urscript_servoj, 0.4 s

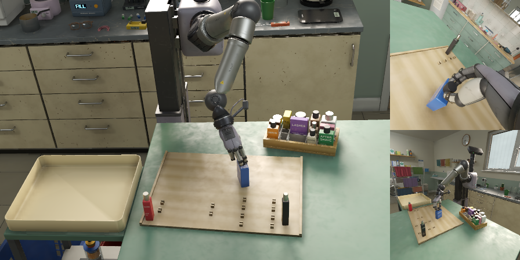R joints 135 34 -74 111 -61 42 90, 208 -605 102, 24 6 -97, 23 -97 0, 20, tips 13 24 104, 20 56 105, 5 56 105, -8 35 51. Torso joints 816. Base. Camera 268 -1876 1102, -13 81 -57, 99 10 -8
servoj([2.3581, 0.5880, -1.2978, 1.9303, -1.0702, 0.7300, 1.5751])
rq_move(193)
set_thumb([0.013, 0.024, 0.104])
set_index([0.020, 0.056, 0.105])
set_middle([0.005, 0.056, 0.105])
set_ring([-0.008, 0.035, 0.051])
set_torso([0.816])
set_base([0.000, 0.000, 0.0000])

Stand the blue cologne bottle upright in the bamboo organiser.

servoj([2.4191, 0.4817, -1.3601, 1.9752, -1.2084, 0.7656, 1.6371])
rq_move(239)
set_thumb([0.013, 0.028, 0.104])
set_index([0.019, 0.055, 0.105])
set_middle([0.005, 0.054, 0.104])
set_base([0.000, 0.000, 0.0003])
